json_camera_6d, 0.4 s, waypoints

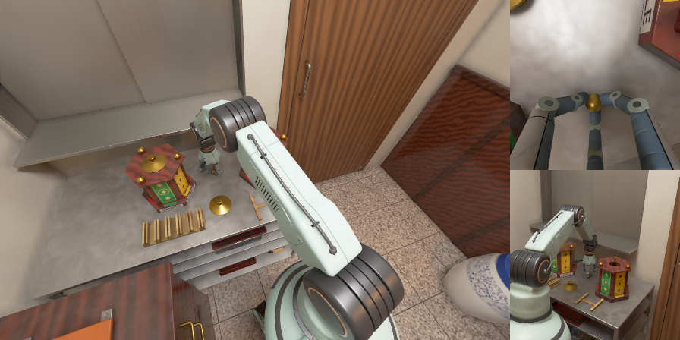R -195 4 945, 0 62 78, -71 -55 43, 17, tips 0 -19 145, 13 8 144, -14 8 144. Base. Head -34 51. Camera 756, 0 -62 -78
{"arm": {"position": [-0.195, 0.004, 0.945], "rotation": [-0.701, 0.558, -0.445, -0.713, -0.550, 0.435], "gripper": 0.017, "thumb": [0.000, -0.019, 0.145], "index": [0.013, 0.008, 0.144], "middle": [-0.014, 0.008, 0.144]}, "base": [0.000, 0.000, 0.000], "head": [-0.596, 0.898]}

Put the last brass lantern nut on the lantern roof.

{"arm": {"position": [-0.186, -0.015, 0.928], "rotation": [-0.596, 0.628, -0.501, -0.803, -0.468, 0.369], "gripper": 0.002, "thumb": [0.000, -0.004, 0.139], "index": [-0.003, -0.002, 0.135], "middle": [0.003, -0.002, 0.135]}, "base": [0.000, 0.000, 0.000], "head": [-0.594, 0.898]}
